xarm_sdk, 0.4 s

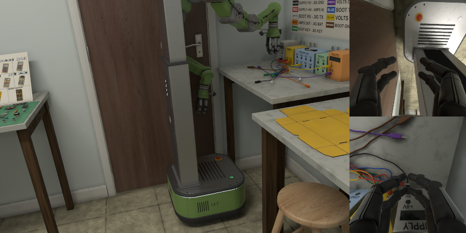R 553 143 935, 0 0 -100, -1 100 0, 2, tips 18 -10 146, 18 8 147, -18 7 147, -18 -7 148. L 56 193 600, -25 0 -97, 0 -100 0, 50, tips 18 33 146, 18 -33 146, -18 -33 146, -18 33 146. Base. Camera -407 -1714 1305, 14 93 -35, 98 -19 -10
right.set_servo_cartesian([552.6, 143.2, 934.9, 179.9, -0.2, -179.4])
right.set_gripper_position(14)
right.move_thumb(18.4, -10.3, 146.5)
right.move_index(18.4, 7.7, 146.9)
right.move_middle(-18.4, 6.8, 147.4)
right.move_ring(-18.4, -7.0, 147.7)
left.set_servo_cartesian([56.4, 192.6, 599.6, 180.0, 14.4, 0.1])
left.set_gripper_position(337)
left.move_thumb(18.4, 33.1, 146.4)
left.move_index(18.4, -32.9, 146.4)
left.move_middle(-18.4, -32.9, 146.4)
left.move_ring(-18.4, 32.9, 146.4)
base.move(0.0, 0.0, 0.0)

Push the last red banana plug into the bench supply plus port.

right.set_servo_cartesian([541.9, 138.2, 931.3, 181.4, 7.9, -163.2])
right.set_gripper_position(176)
right.move_thumb(18.4, -20.1, 146.4)
right.move_index(18.4, 20.7, 146.9)
right.move_middle(-18.4, 20.4, 147.0)
right.move_ring(-18.4, -19.7, 146.9)
left.set_servo_cartesian([56.2, 192.4, 599.7, 180.1, 14.4, 0.1])
left.set_gripper_position(339)
left.move_thumb(18.4, 32.9, 146.3)
left.move_index(18.4, -32.6, 147.0)
left.move_middle(-18.4, -32.6, 147.0)
left.move_ring(-18.4, 32.6, 147.0)
base.move(0.2, 0.0, 0.0)
